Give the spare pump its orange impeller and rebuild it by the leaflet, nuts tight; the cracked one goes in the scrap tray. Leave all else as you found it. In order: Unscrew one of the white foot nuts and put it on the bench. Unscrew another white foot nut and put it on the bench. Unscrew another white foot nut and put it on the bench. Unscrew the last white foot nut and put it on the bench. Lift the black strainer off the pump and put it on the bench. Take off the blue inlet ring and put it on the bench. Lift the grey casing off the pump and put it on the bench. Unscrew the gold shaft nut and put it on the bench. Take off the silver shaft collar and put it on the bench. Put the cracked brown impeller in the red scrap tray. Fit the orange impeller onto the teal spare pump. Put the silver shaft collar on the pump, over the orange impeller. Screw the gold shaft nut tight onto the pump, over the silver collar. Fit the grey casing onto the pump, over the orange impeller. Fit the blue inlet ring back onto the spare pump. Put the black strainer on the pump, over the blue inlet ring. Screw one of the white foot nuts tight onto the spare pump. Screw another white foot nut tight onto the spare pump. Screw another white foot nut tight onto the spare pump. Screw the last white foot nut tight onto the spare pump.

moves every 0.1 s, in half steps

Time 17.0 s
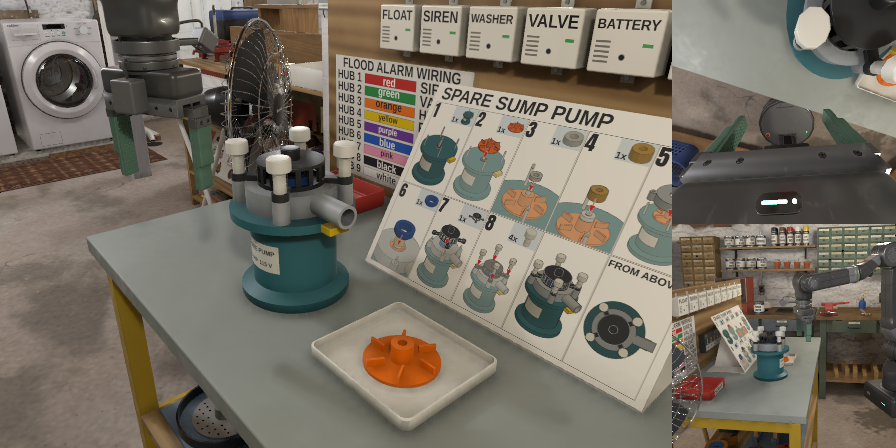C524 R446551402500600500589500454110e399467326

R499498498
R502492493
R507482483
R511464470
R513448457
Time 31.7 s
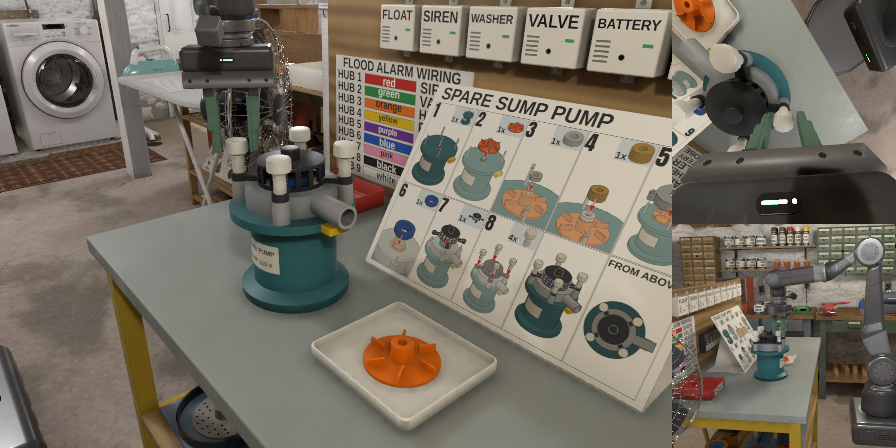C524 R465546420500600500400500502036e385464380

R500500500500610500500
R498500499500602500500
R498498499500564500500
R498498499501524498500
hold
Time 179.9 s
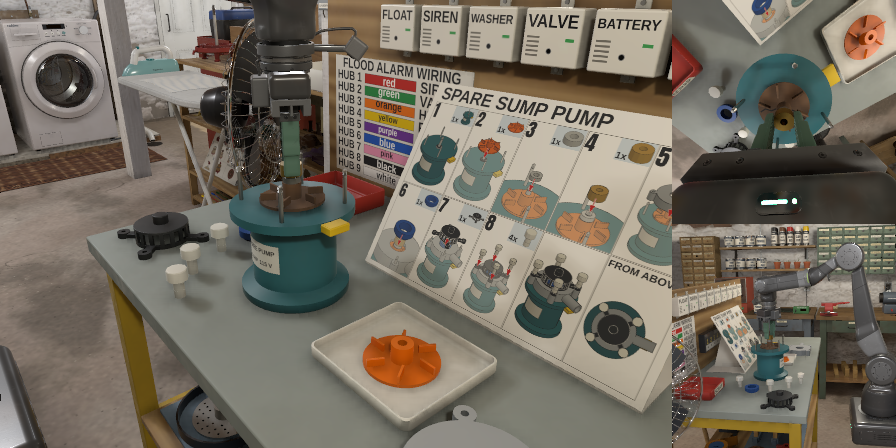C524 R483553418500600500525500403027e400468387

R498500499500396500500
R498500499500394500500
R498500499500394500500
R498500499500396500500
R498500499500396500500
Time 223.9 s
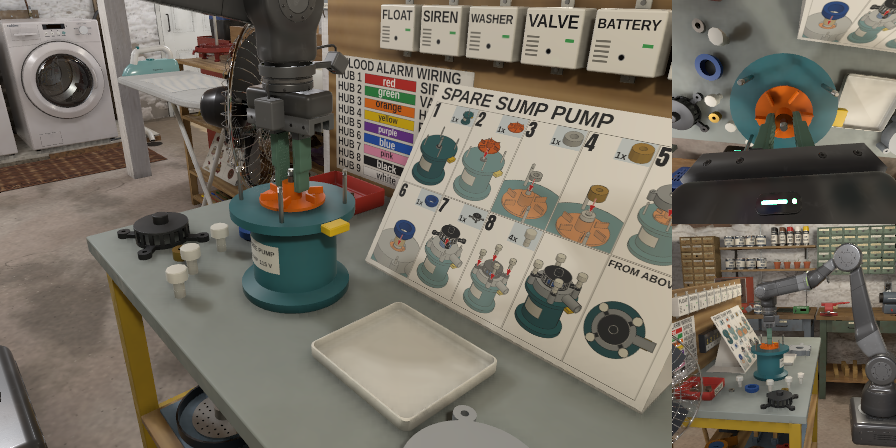C524 R483559418500600500577500437024e401469388

hold
R498500499500500500512
hold
hold
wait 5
R498480499
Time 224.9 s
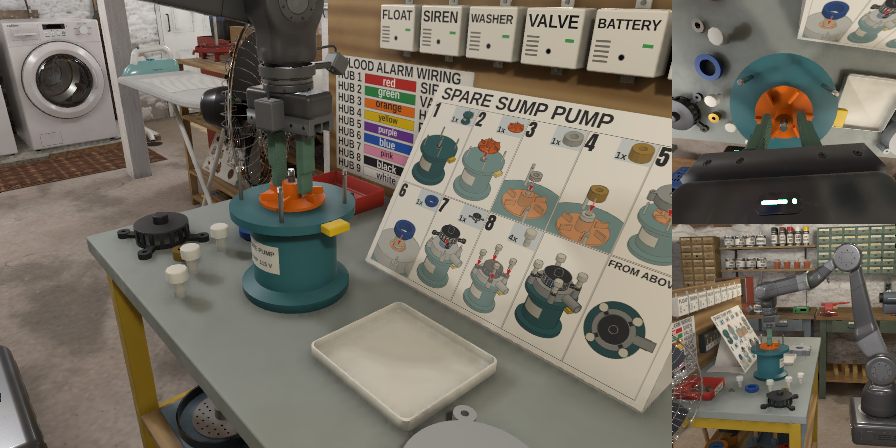C524 R483559418500600500577500437036e401469388

R497458501
R496446505
R496448514500500500504
R494462546
R489478579
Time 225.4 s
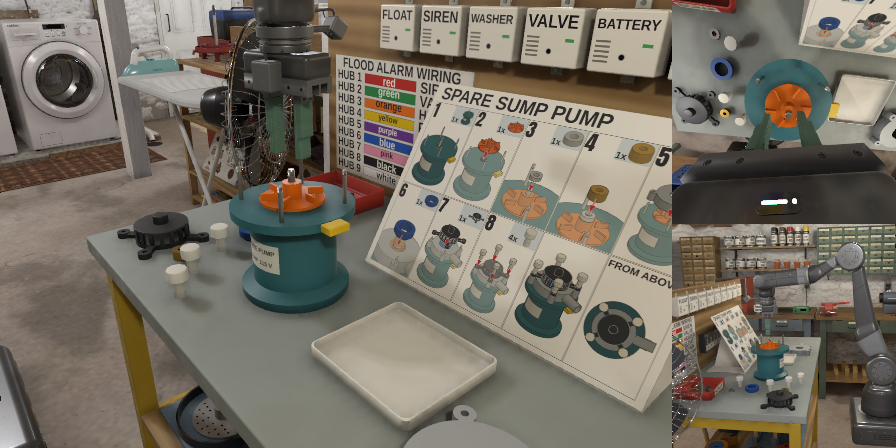C524 R482548422500600500577500437036e399468388

R485494606
R483506620
R482534618
R483560607
R487582593
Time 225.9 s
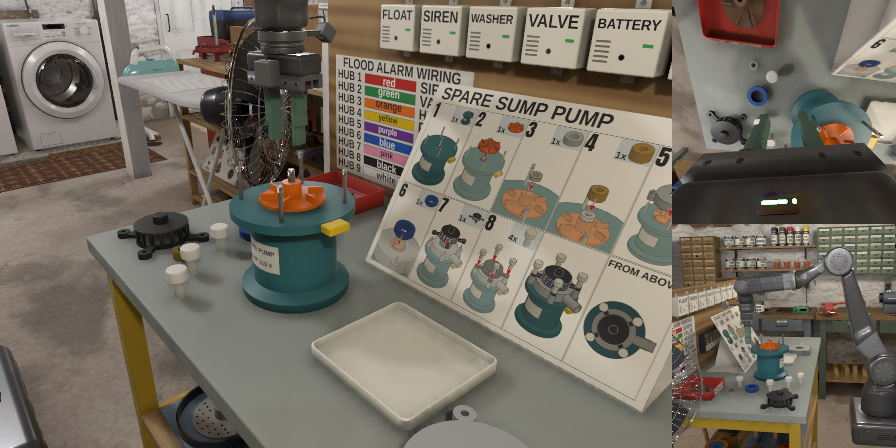C524 R478554452500600500577500437040e404473402

R489594583
R488600576
R488598572
R491588556
R494574535
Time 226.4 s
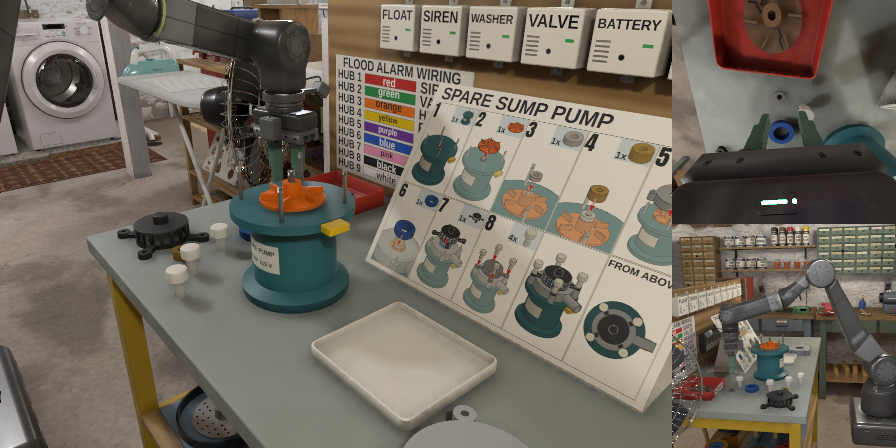C524 R476579473500600500577500437040e411483419

R498560514
R498546504
R499524497
R499508497
hold
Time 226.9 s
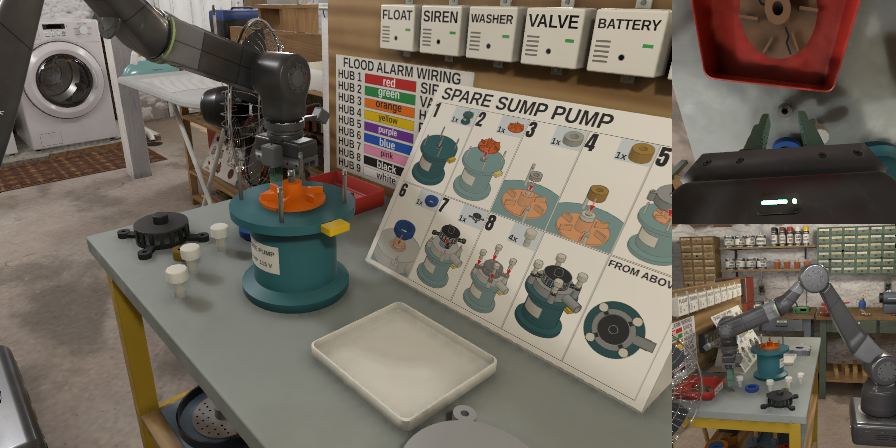C524 R475590475500600500577500437040e413486423

hold
R501512498
R501526498
R499532497
R498528499
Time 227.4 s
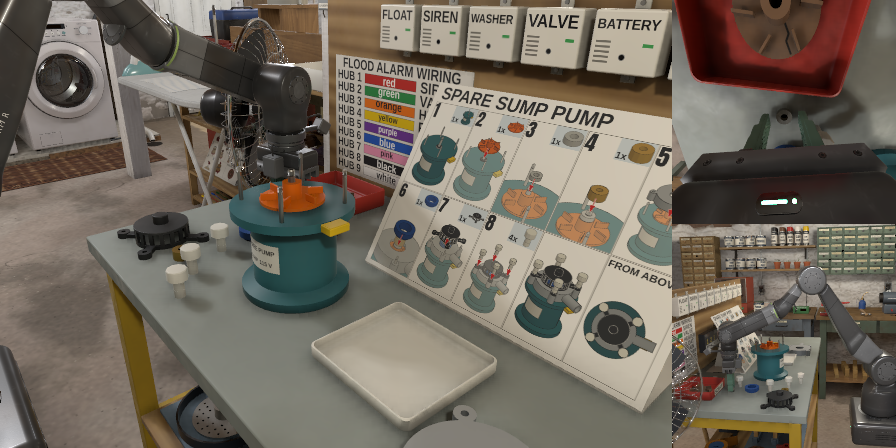C524 R476595475500600500577500437040e415488424

R498516499
hold
hold
R499498497500500500460
hold
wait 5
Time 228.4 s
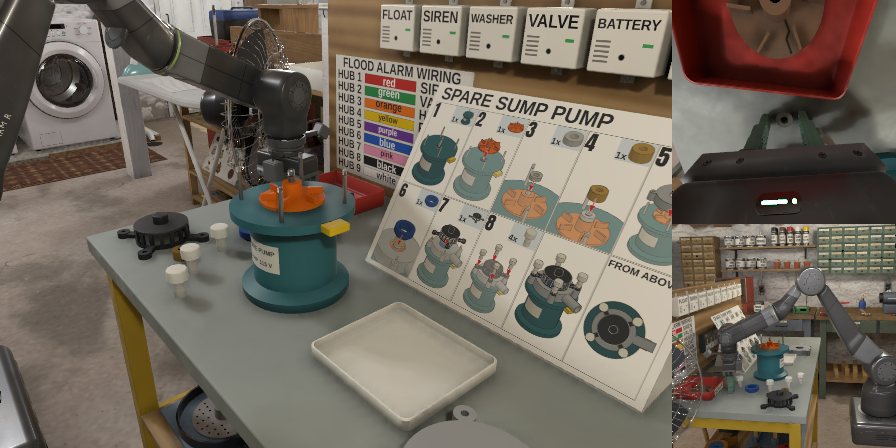C524 R476597475500600500577500437040e415489425

hold
hold
hold
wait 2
R500478500
R500456500
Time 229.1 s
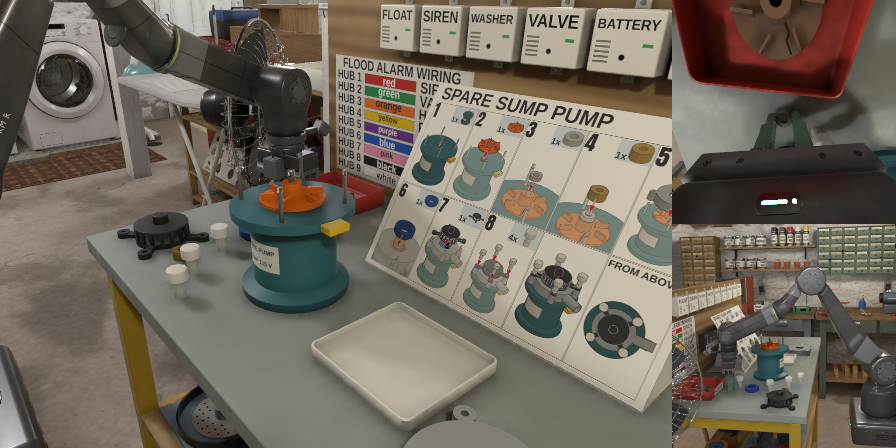C524 R476594475500600500577500437022e415488424

R499442497
R498438495
R500436487
R503434475
R506422450
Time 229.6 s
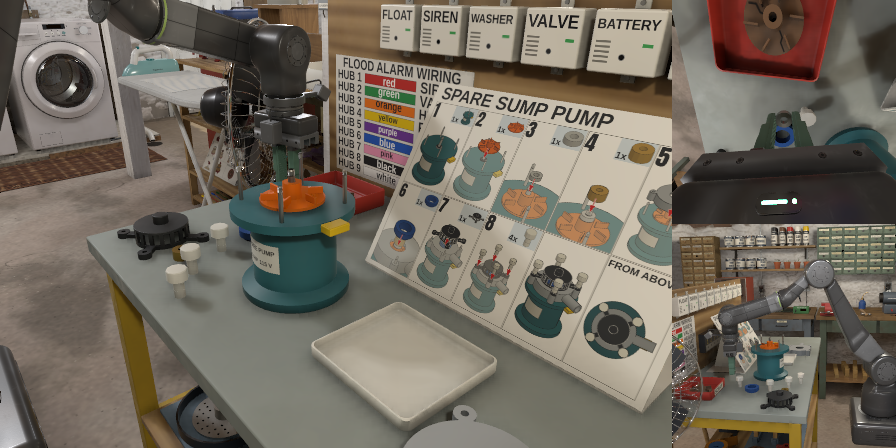C524 R476579473500600500577500437022e411482418

R508410426
R508404413
R509402411
R511402408
R511408401
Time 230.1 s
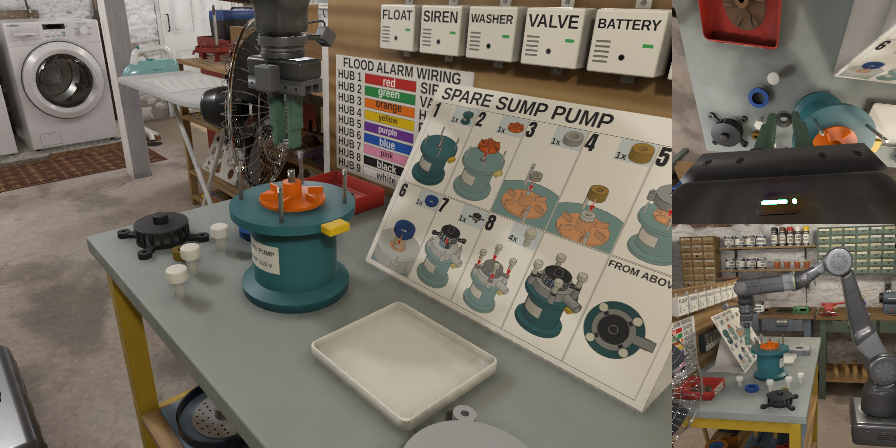C524 R479551448500600501577500437022e403473401

R513440389
R513474378
R514492387
R511498408
R506510441
